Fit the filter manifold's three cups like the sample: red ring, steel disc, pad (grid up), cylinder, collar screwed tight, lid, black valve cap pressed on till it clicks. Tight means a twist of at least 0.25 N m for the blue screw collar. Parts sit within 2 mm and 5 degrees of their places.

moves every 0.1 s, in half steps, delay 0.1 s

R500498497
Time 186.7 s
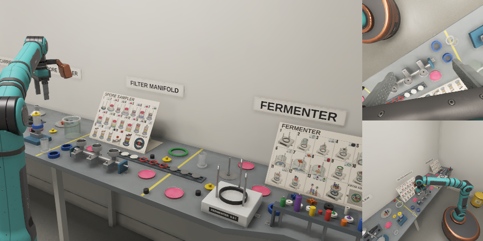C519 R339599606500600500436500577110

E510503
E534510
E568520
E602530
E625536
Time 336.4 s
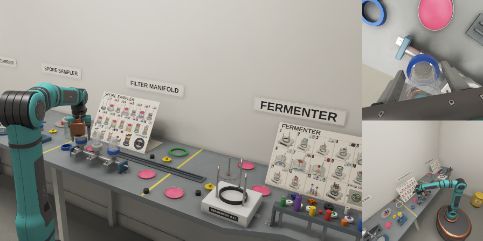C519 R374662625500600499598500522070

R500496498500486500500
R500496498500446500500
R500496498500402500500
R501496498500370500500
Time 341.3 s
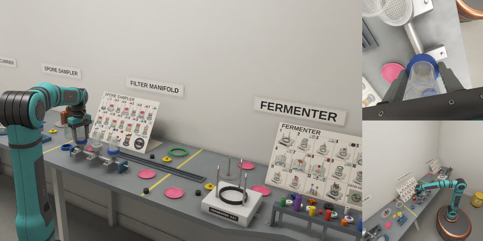C519 R374662625500600500430500428058

R499496497500648500500
R499496497500648500500
R498496498502648500500
R498496498502648500500
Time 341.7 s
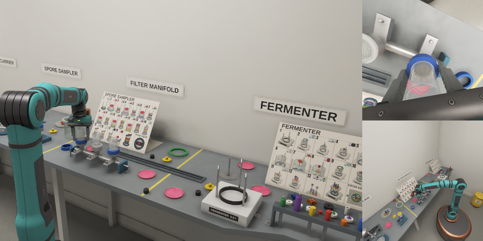C519 R374662625500600500400500502058

R500496498502648500500
R499496498500648500500
R499496498500648500500
R499496499500648500500
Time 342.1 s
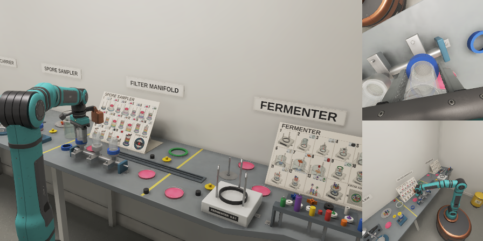C519 R374662625500600500433500574058

R499496497500646500500
R499496497500646500500
R498496498500648500500
R498496498500648500500
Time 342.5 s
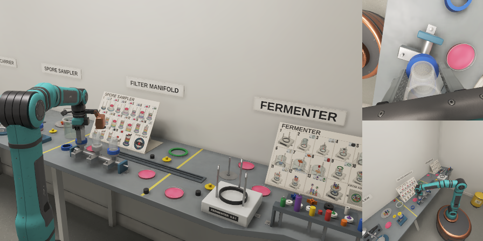C519 R374662625500600500508500600058

R499496498500648500500
R499496498500648500500
R499496498500640500500
R500496497500602500500
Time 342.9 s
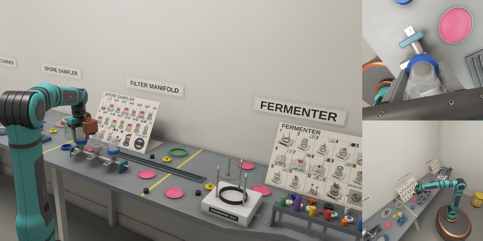C519 R374662625500600500578500563058

R499496497500558500500
hold
hold
hold
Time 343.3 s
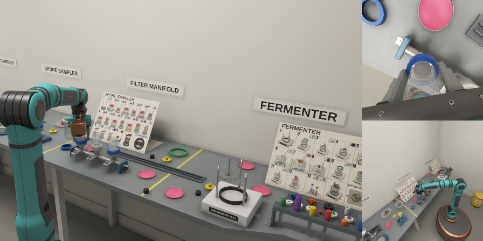C519 R374662625500600500597500523058

hold
R499496498500500500511
hold
hold
hold
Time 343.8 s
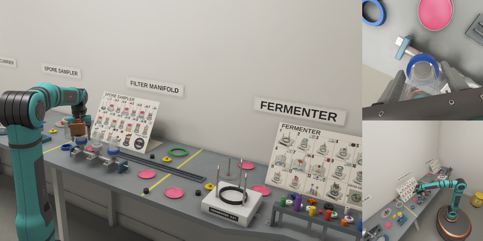C519 R374662625500600500598500522069

R500498498500476500500
R500498498500430500500
R500498498500386500500
R499498497500360500500
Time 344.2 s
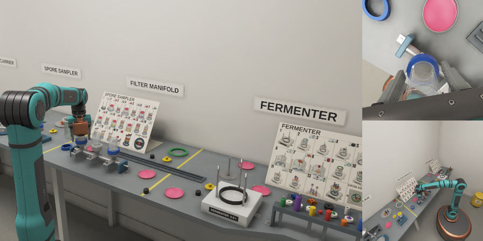C519 R374662625500600499592500540069

R499496497500352500500
R500496497500350500500
R500496497502348499500
R500498496502348499500
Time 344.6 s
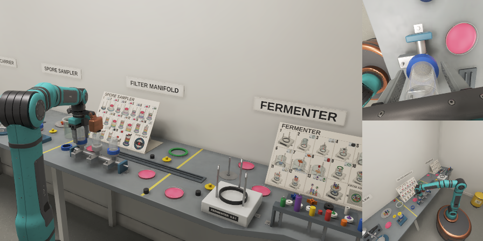C519 R374662625500600499534501594069

R499498496502348500500
R500498496500348500500
R500496498500348500500
R501496498500348500500
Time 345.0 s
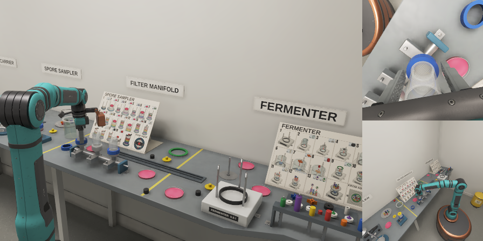C519 R374662625500600500453500588069

R499496497500374500500
R500498497501418501500
R499498498501462502460
R499498498501488502460
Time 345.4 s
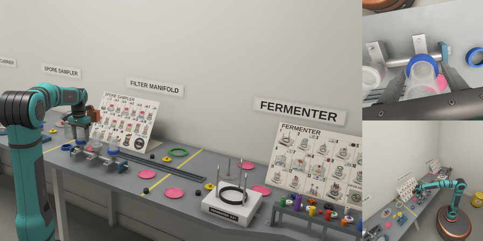C519 R374662625500600500410500544069

R499496498500498500460
R499496498500500500490
R499496498500520500490
R499498498500554500490
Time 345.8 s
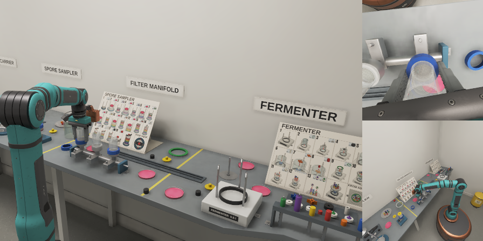C519 R374662625500600500408500539058

R499498498500586500500
R499498498500606500500
R499498498500612500500
R499498499500614500500
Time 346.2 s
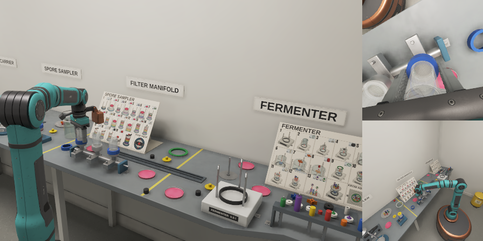C519 R374662625500600500433500575058

R500498497500614500500
R499498497500614500500
R499498497500614500500
R498498498500616500500
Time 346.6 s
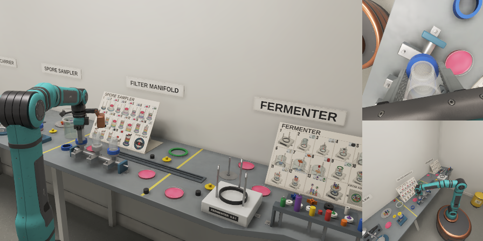C519 R374662625500600500488500599058

R498498498500618500500
R500498498500622500500
R501498498500604500490
R501498497500570500490
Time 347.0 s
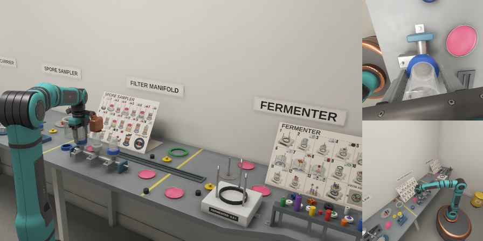C519 R374662625500600500540500592059

R501496497500536500490
hold
hold
R500496497
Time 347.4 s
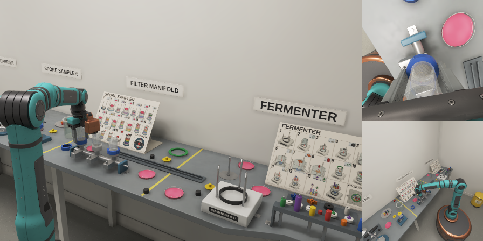C519 R374662625500600500563500578058

hold
hold
R500496497500506500514
hold
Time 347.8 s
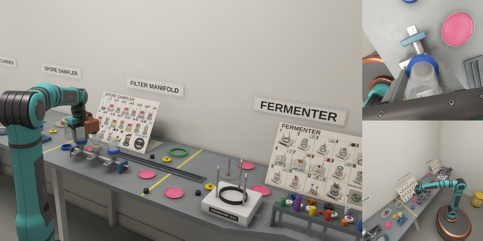C519 R374662625500600500564500577058

hold
hold
R500488497
R500466497
